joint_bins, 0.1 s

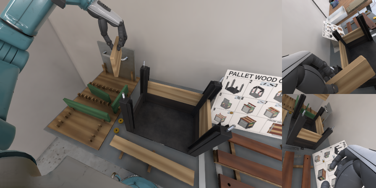R joints 88 95 -54 90 120 -89 -48, 399 -499 339, 0 0 -100, 64 76 0, 19, tips 17 23 106, 17 71 107, 6 44 74. L joints 99 54 -55 90 106 -90 -24, 522 263 375, 0 0 -100, -44 90 0, 9, tips 14 -35 125, 24 -57 126, 6 -59 125. Torso joints 236. Base. Head 20 49. Camera 171 27 559, 62 23 -75, 35 -94 0

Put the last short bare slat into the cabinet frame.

128 128 129 128 128 127 128 53 128 128 128 128 128 128 128 128 128 134 122 123 130 136 128 123 0 128 128 128 128 128 128 128 128 128 127 128 128 128 128 128
